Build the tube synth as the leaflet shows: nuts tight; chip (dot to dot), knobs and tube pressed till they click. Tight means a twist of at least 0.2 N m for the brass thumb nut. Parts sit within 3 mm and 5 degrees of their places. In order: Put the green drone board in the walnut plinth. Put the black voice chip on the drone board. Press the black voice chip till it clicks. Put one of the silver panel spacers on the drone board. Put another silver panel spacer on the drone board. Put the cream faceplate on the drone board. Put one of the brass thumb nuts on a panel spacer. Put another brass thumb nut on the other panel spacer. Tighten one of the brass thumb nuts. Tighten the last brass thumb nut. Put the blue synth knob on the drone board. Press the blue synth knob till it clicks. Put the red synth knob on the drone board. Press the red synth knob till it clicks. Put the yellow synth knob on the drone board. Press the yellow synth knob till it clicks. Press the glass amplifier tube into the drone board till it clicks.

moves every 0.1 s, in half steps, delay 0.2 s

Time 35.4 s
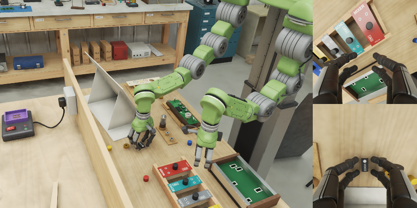C533 R502703485500600500419500441027t518479647i518522647m482522647r482479647e554631541 L558675437500600500518500598036t518526647i518474646m482474646r482526646e616640481

R502500502
R504500501
hold
hold
hold
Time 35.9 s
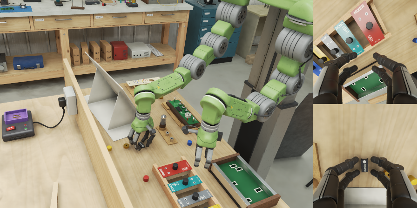C533 R502703484500600500419500441027t518479647i518522647m482522647r482479647e554631541 L558675437500600500518500598036t518526647i518474646m482474646r482526646e616640481

Rt500506500i500495500m500495500r500505500
hold
Rt500506500i500495500m500495500r500505500
Rt500506500i500495500m500495500r500505500
Rt500506500i500495500m500495500r500505500
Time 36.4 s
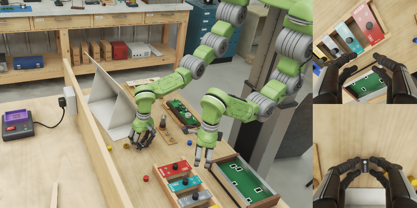C533 R502703484500600500419500441018t518484647i518518647m482518647r482482647e554631541 L558675437500600500518500598036t518526647i518474646m482474646r482526646e616640481

Rt500503500i500495500m500495500r500505500
Rt500503499i500496499m500497499r500503499
Rt500507497i500490496m500491496r500509496
Rt500512494i500484493m500485493r500516493
Rt500513494i500482492m500483492r500517492
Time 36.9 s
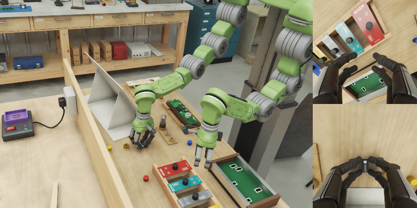C533 R502703484500600500419500441013t518487647i518516647m482515647r482486647e554631541 L558675437500600500518500598036t518526647i518474646m482474646r482526646e616640481

R501488504m500484493r500516493
R501466504t500511495i500483493
R500434502498500500500t500509496i500486494m500487495r500513495
R500408502t500508497i500487495m500489496r500512496
R503392504t500510496i500486494m500487495r500513495
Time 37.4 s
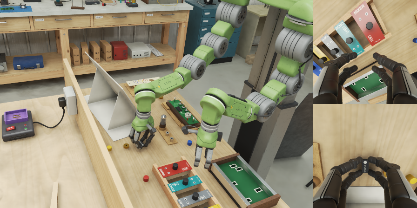C533 R502700485500600500419500441011t519488647i518515646m482514646r482486646e555631541 L558675437500600500518500598036t518526647i518474646m482474646r482526646e616640481

R503382504t500511495i500484493m500485494r500515493
R502380502t500512495i500483493r500516493
R500382500
R500398502
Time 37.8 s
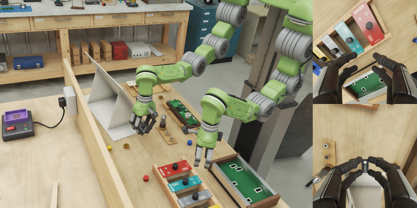C533 R502680485499600499419499441011t519487647i518515646m482514646r482486646e555627542 L558675437500600500518500598036t518526647i518474646m482474646r482526646e616640481

R500422502
R500452502
R502476502t500510496i500486494m500487495r500513495
Rt500508497i500488496m500489496r500511496
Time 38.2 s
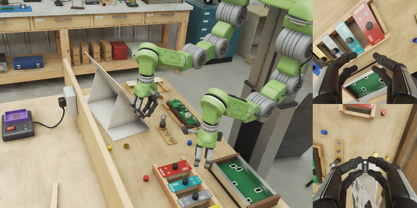C533 R502659485500600499419499441011t519487647i518515646m482514646r482486646e553616540 L558675437500600500518500598036t518526647i518474646m482474646r482526646e616640481

hold
hold
R501498504i500488495 B498498500
B491490500
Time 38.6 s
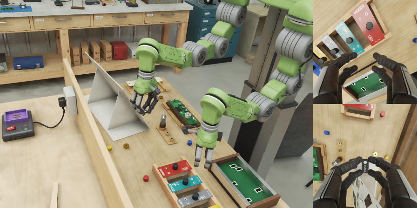C533 R502656484500600500419500441012t519487647i518515647m482514646r482486646e553614540 L558675437500600500518500598036t518526647i518474646m482474646r482526646e616640481

B481478500
B472467500
B465460500
B461455499
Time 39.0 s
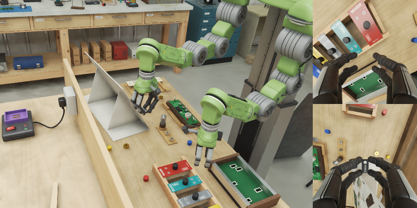C533 R503657488500600501419501441012t519487647i518515646m482514646r482486646e555614545 L560676441500600501518499598036t518526647i518474646m482474646r482526646e618640486

B459453499
B461455500
B465461500
B472468500
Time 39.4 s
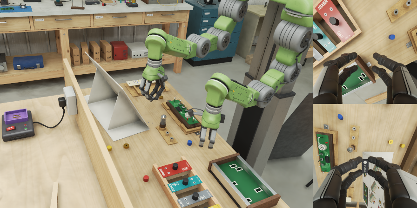C533 R511656514500600499419499442012t519487647i518515646m482514646r482486646e561614568 L567675467500600500518500598036t518526647i518474646m482474646r482526646e624640509

B481478500
B491489500
hold
hold
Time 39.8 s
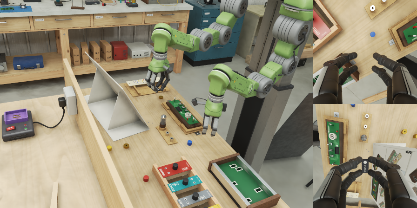C533 R516656532500600499419500441012t519487647i518515646m482514646r482486646e566614585 L572675484500600500518500598036t518526647i518474646m482474646r482526646e629640526

hold
hold
hold
hold
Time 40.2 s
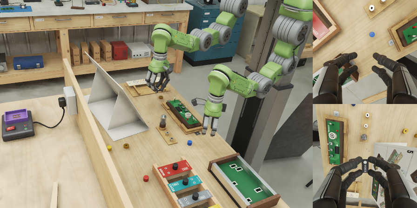C533 R515657531500600500419500442012t519487647i518515646m482514646r482486646e567614586 L572676483500600500518500598036t518526647i518474646m482474646r482526646e629640527

hold
hold
hold
hold
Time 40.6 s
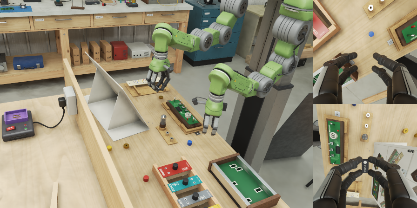C533 R516656532500600499419500442012t519487647i518515646m482514646r482486646e567614587 L572675484500600500518500598036t518526647i518474646m482474646r482526646e630640528

R517512513500502500500
R534528530500506500500
R551548545500508500500
R561558554500510500500t500510496i500485494m500487495r500514494
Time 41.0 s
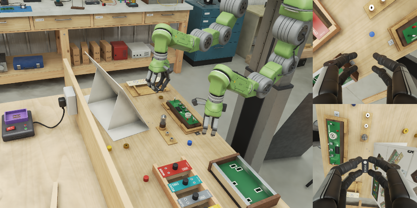C533 R517657532500600500419500442012t519487647i518515646m482514646r482486646e568615587 L572675484500600500518500598036t518526647i518474646m482474646r482526646e630640527

R570568560502512500500t500511495i500484493m500485494r500515493
R573570562502514500500i500483493r500516493
R570570558502512498500m500484493
R565566555502512498500
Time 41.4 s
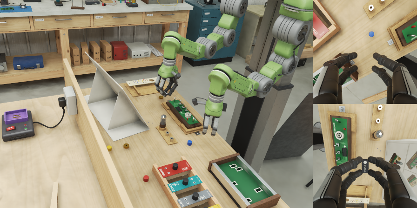C533 R529669542499600499415499448011t519487647i518515646m482514646r482486646e578629597 L572675484500600500518500598036t518526647i518474646m482474646r482526646e630640527

R553554545502510498500
R539538533502506500500
R522520518t500509496i500486494m500487495r500513495
Rt500508497i500488495m500489496r500511496
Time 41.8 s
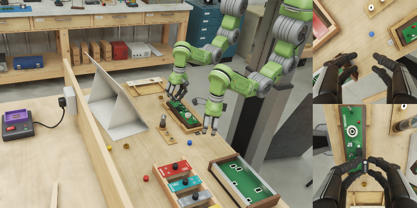C533 R542682553500600500410500455011t519488646i518515646m482514646r482487646e590642609 L572675484500600500518500598036t518526647i518474646m482474646r482526646e630640527

hold
hold
hold
hold
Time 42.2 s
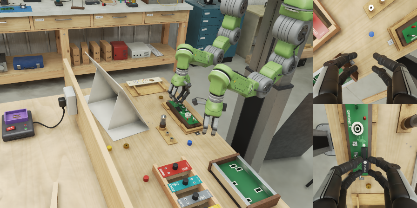C533 R545685555500600500410500456012t519487647i518515646m482514646r482486646e592644612 L572675484500600500518500598036t518526647i518474646m482474646r482526646e630640527

R510502488
R518508474500498500500
R516518477500496500500
R510524488
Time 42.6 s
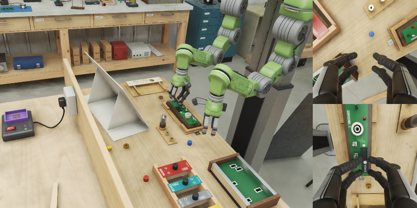C533 R545685554500600500410500456012t519487647i518515646m482514646r482486646e592644611 L572675484500600500518500598036t518526647i518474646m482474646r482526646e630640527

R504530497
R502530502
R501518504
R501506504
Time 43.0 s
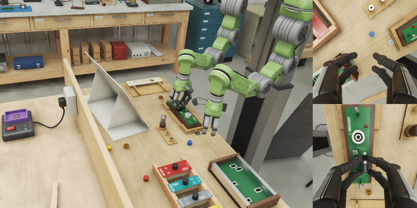C533 R547690550500600501411500455012t519487647i518515646m482514646r482486646e593646610 L572675484500600500518500598036t518526647i518474646m482474646r482526646e630640527

hold
hold
hold
hold
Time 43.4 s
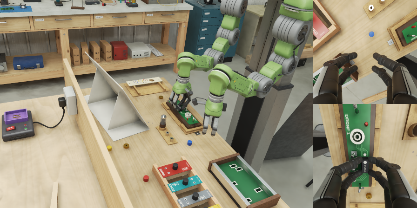C533 R547693551500600501411500455012t519487647i518515646m482514646r482486646e593648610 L572675484500600500518500598036t518526647i518474646m482474646r482526646e630640527

hold
R500500502
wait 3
R502502502
R502506502
R502506502
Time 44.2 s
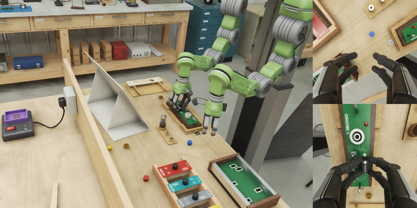C533 R547693551500600501411500455012t519487647i518515646m482514646r482486646e593648610 L572675484500600500518500598036t518526647i518474646m482474646r482526646e630640527

hold
hold
Rt500504498i500494498m500495498r500506498
Rt500499500i500499500m500499500r500501500
Ri500501500m500501500r500499500
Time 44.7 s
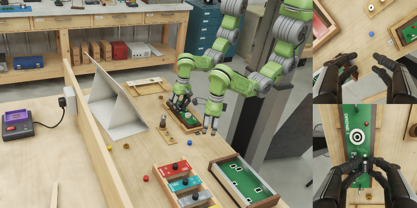C533 R547694551500600501411500455012t519487647i518515646m482514646r482486646e593648610 L572675484500600500518500598036t518526647i518474646m482474646r482526646e630640527

Rt500498500i500501500m500501500r500498500
Rt500498500i500502500m500502500r500498500
Rt500497500i500503500m500503500r500497500
Rt500495500i500504500m500504500r500496500
Ri500502500m500502500r500496500
Rt500495501i500500499
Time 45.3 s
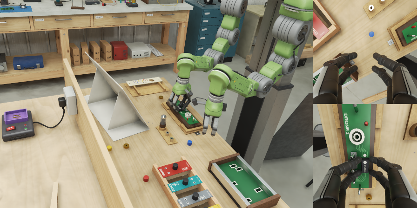C533 R547694551500600501411500455016t519485646i518518647m482517647r482484647e593648610 L572675484500600500518500598036t518526647i518474646m482474646r482526646e630640527

Ri500499500r500497500
R500490502
R500476502498500500500
R500472502e498484498
